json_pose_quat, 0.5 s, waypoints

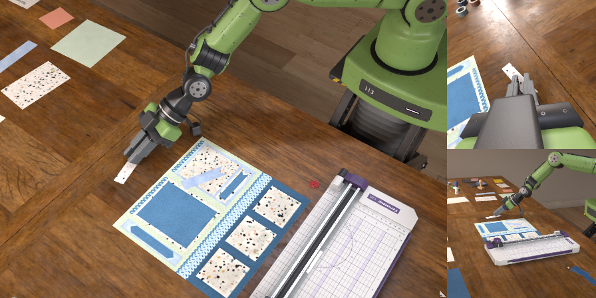R 548 -384 19, 73 -29 -62, -38 -93 0, 12. Camera 984 236 957, -48 -39 -79, -61 79 -2
{"arm": {"position": [0.548, -0.384, 0.019], "rotation": [0.081, 0.883, -0.173, 0.429], "gripper": 0.012}}

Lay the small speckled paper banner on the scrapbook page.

{"arm": {"position": [0.521, -0.365, 0.018], "rotation": [0.121, 0.866, -0.263, 0.408]}}
